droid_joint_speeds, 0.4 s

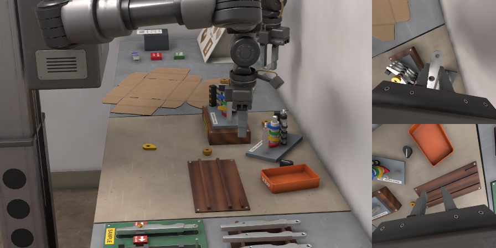R joints 100 22 -112 110 -70 3 8, 480 -157 137, 0 1 -100, -20 -98 -1, 35. L joints 110 18 -128 79 -63 24 24, 615 231 187, 0 0 -100, 81 -58 0, 23. Torso joints 761. Base. Camera 264 -1599 730, 5 93 -37, 100 -6 -2

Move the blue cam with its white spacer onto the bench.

[-0.02, -0.17, 0.02, -0.24, 0.00, 0.07, -0.07, 0.64, 0.00, 0.00, 0.00, 0.00, 0.00, 0.00, 0.00, 0.88, 0.000, 0.000, 0.000, 0.000]
